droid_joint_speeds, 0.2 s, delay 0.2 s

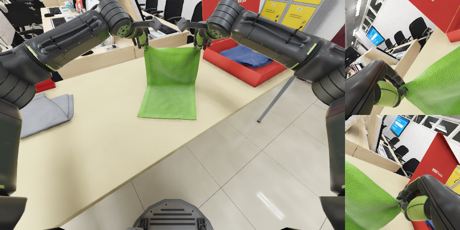R joints 100 29 -84 84 48 -66 60, 670 -105 211, 39 2 -92, 92 4 39, 0, tips 16 50 121, 23 58 126, 3 56 125, -13 50 122, -27 52 110. L joints 98 30 -80 81 51 -63 51, 681 113 209, 38 -5 -92, -92 11 -38, 0, tips 16 -47 122, 16 -59 126, 4 -58 125, -13 -52 121, -28 -54 109. Torso joints 256. Base. Head 0 49. Camera 102 0 443, 66 0 -75, 0 -100 0

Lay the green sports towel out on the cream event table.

[-0.09, 0.16, -0.04, 0.54, -0.28, -0.21, 0.39, 1.00, 0.000, 0.000, 0.000, 0.000, 0.000, 0.000, 0.000, 0.000, 0.000, 0.000, 0.000, 0.000, 0.000, 0.000, 0.000, 0.00, 0.26, -0.14, 0.52, -0.13, -0.03, 0.31, 1.00, 0.000, 0.000, 0.000, 0.000, 0.000, 0.000, 0.000, 0.000, 0.000, 0.000, 0.000, 0.000, 0.000, 0.000, 0.000, 0.000, 0.000, 0.000, 0.00, 0.00, 0.00]
